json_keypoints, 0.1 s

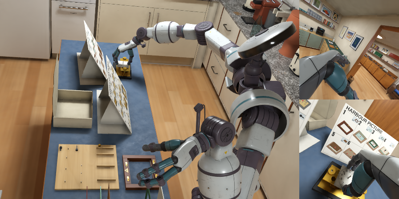R 671 -805 85, 1 1 -100, 99 13 1, 61, tips 21 18 153, 34 98 155, 9 101 154. L 470 636 609, 90 3 -44, -2 -99 -11, 119, tips 21 14 152, 30 -130 154, 6 -130 154. Base. Camera 520 1418 1396, -3 -81 -58, -99 -7 15
{"right": {"points": [670.1, -806.4, 204.8, 631.1, -810.5, 84.4, 711.8, -800.2, 85.3], "thumb": [20.6, 17.7, 153.0], "index": [33.9, 97.8, 154.8], "middle": [9.2, 101.2, 154.2]}, "left": {"points": [362.0, 631.9, 661.7, 468.5, 566.7, 601.3, 471.1, 704.8, 617.0], "thumb": [21.4, 13.5, 151.9], "index": [29.9, -129.6, 153.6], "middle": [5.7, -130.1, 154.5]}, "base": [0.0, 0.0, 0.000]}

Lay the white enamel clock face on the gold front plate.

{"right": {"points": [670.2, -806.3, 204.6, 627.9, -810.8, 84.1, 715.1, -799.8, 85.1], "thumb": [21.7, 13.3, 153.0], "index": [33.8, 101.8, 154.8], "middle": [9.2, 101.8, 154.1]}, "left": {"points": [361.9, 631.8, 662.0, 468.4, 566.6, 601.7, 471.0, 704.7, 617.3]}}
